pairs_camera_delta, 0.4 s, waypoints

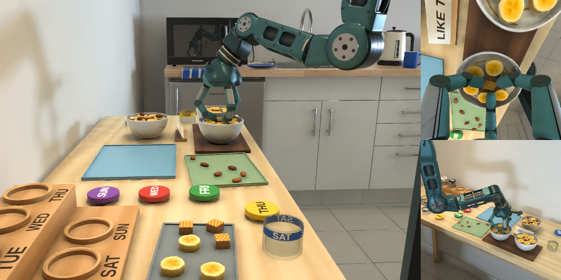R 30 -50 1028, 0 97 26, 98 5 -18, 26, tips 0 -22 136, 18 11 136, -18 11 136. Base. Camera 1109, 0 -96 -26

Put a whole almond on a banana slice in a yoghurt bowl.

position x=+0 y=-16 z=-16 rotation rx=-0.1 ry=-0.2 rz=-0.1 grip=-1 thumb thumb_x=+0 thumb_y=+1 thumb_z=+0 index index_x=-1 index_y=+0 index_z=+0 middle middle_x=+1 middle_y=+0 middle_z=+0 | base forward=+0 left=+0 turn_left=+0.0
